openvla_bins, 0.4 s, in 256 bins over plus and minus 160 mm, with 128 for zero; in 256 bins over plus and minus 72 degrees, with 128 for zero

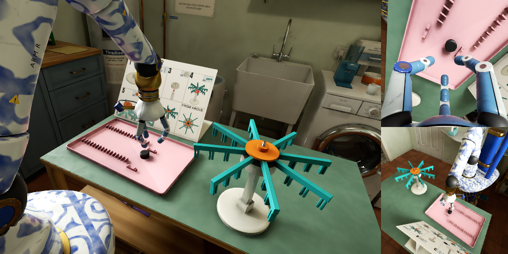R -134 41 715, -7 85 52, 44 -44 78, 46, tips 0 -31 146, 27 15 147, -26 16 147. Camera 514, 8 -85 -53

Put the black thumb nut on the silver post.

111 144 150 128 123 126 82 128 128 128 128 128 128 128 128 128
